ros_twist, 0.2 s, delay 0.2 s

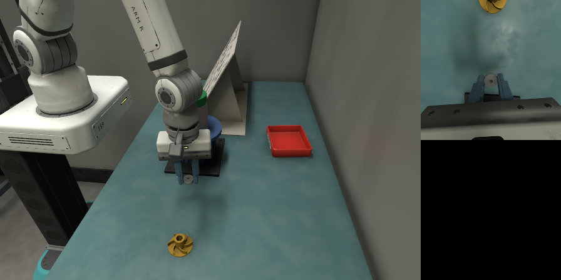R 447 -176 58, 0 0 -100, -98 -18 0, 23. Base. Camera 581 -628 491, -14 81 -57, 99 15 -3

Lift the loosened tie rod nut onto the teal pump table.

twist: {linear: {x: 0.001, y: 0.000, z: -0.042}, angular: {x: 0.00, y: -0.01, z: -0.04}}
gripper: {position: 0.000}
cmd_vel: {linear: {x: 0.000, y: 0.000}, angular: {z: 0.00}}
